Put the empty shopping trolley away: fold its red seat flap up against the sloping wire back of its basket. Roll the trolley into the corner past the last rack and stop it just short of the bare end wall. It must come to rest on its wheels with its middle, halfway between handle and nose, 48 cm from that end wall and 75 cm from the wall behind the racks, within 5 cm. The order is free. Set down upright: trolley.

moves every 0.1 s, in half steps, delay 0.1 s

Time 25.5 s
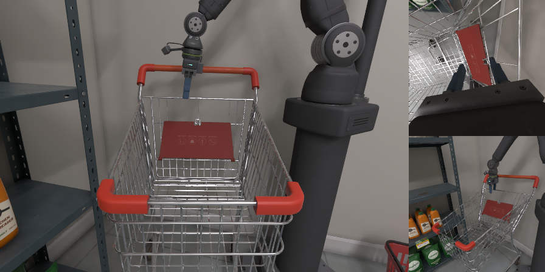C518 R484524452487598512495488599056

R512406488
R511420492
R508436493
R504460495
R501480498
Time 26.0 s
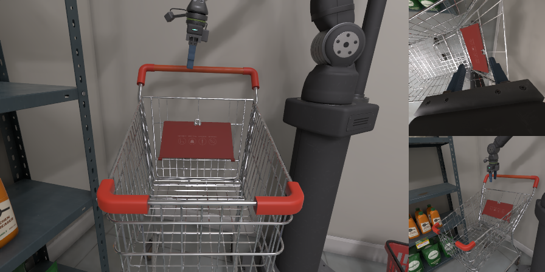C518 R487502449487598512495488599056

hold
R500498500
hold
hold
hold
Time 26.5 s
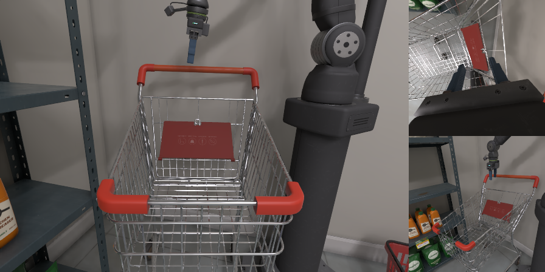C518 R487500449487598512495488599056

hold
hold
hold
hold
hold
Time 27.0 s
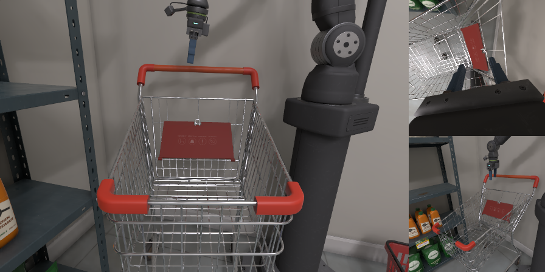C518 R487500449487598512495488599056

done
